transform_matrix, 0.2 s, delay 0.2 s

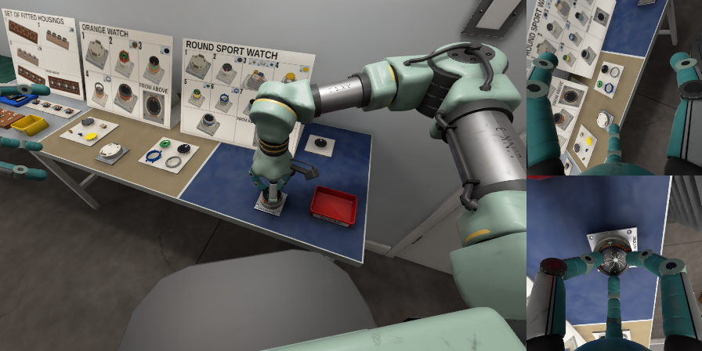R 425 -85 52, 0 0 -100, -37 93 0, 34, tips 0 -25 145, 22 13 145, -22 12 145. L 459 336 255, 35 -72 -59, -94 -28 -21, 142, tips 0 82 147, 71 -41 147, -71 -41 147. Base. Camera 102 -11 499, 64 -10 -76, -16 -99 0
right matrix: -0.929 -0.371 -0.001 0.425 -0.371 0.929 0.001 -0.085 0.001 0.002 -1.000 0.052; gripper: 0.034; thumb: 0.000 -0.025 0.145; index: 0.022 0.013 0.145; middle: -0.022 0.012 0.145
left matrix: 0.015 -0.936 0.352 0.459 -0.628 -0.282 -0.725 0.336 0.778 -0.210 -0.592 0.255; gripper: 0.142; thumb: 0.000 0.082 0.147; index: 0.071 -0.041 0.147; middle: -0.071 -0.041 0.147
base: 0.000 0.000 0.000

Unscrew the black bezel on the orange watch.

right matrix: -0.237 -0.972 -0.003 0.424 -0.972 0.237 -0.002 -0.087 0.002 0.002 -1.000 0.050; gripper: 0.019; thumb: 0.000 -0.018 0.143; index: 0.012 0.007 0.141; middle: -0.012 0.007 0.141
left matrix: 0.014 -0.936 0.352 0.459 -0.629 -0.282 -0.724 0.336 0.777 -0.211 -0.593 0.254
